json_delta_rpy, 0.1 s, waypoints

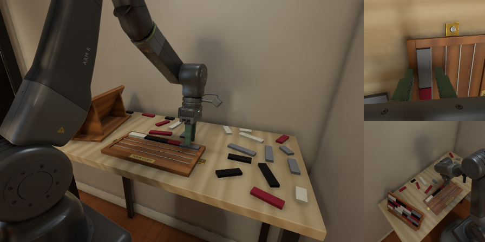R 493 -94 40, -15 -2 -99, -98 -16 15, 35. Base. Camera -20 -363 342, 80 47 -37, 51 -86 0

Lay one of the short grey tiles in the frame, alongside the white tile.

{"arm": {"position": {"x": 13.7, "y": 10.6, "z": 20.6}, "rotation": {"roll": 2.6, "pitch": -2.0, "yaw": 16.8}}, "base": {"forward": 0.2, "left": 0.0, "turn_left": 0.0}}
